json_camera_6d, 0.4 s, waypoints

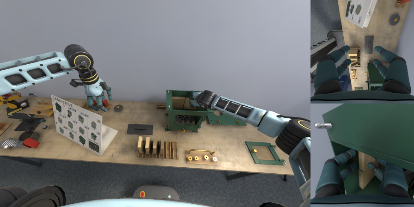R 258 -29 754, 4 -4 100, -5 100 4, 26, tips 19 -21 131, 19 21 131, -19 21 131, -19 -21 131. L -243 -3 524, 0 64 77, 6 -76 64, 55, tips 18 36 131, 19 -35 131, -19 -36 131, -19 36 131. Base. Camera 786, 0 -64 -77
{"right": {"position": [0.258, -0.029, 0.754], "rotation": [0.998, 0.047, -0.036, -0.046, 0.998, 0.038], "gripper": 0.026, "thumb": [0.019, -0.021, 0.131], "index": [0.019, 0.021, 0.131], "middle": [-0.019, 0.021, 0.131], "ring": [-0.019, -0.021, 0.131]}, "left": {"position": [-0.243, -0.003, 0.524], "rotation": [-0.998, -0.050, 0.040, 0.065, -0.764, 0.641], "gripper": 0.055, "thumb": [0.018, 0.036, 0.131], "index": [0.019, -0.035, 0.131], "middle": [-0.019, -0.036, 0.131], "ring": [-0.019, 0.036, 0.131]}, "base": [0.000, 0.000, 0.000]}

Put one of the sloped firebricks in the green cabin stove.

{"right": {"position": [0.254, -0.055, 0.680], "rotation": [0.995, 0.076, -0.060, -0.087, 0.971, -0.222], "gripper": 0.027, "thumb": [0.019, -0.022, 0.131], "index": [0.019, 0.021, 0.131], "middle": [-0.019, 0.021, 0.131], "ring": [-0.019, -0.022, 0.131]}, "left": {"position": [-0.243, -0.003, 0.524], "rotation": [-0.998, -0.051, 0.040, 0.065, -0.765, 0.640], "gripper": 0.054, "thumb": [0.018, 0.035, 0.131], "index": [0.019, -0.035, 0.131], "middle": [-0.019, -0.036, 0.131], "ring": [-0.019, 0.036, 0.131]}, "base": [0.000, 0.000, 0.000]}
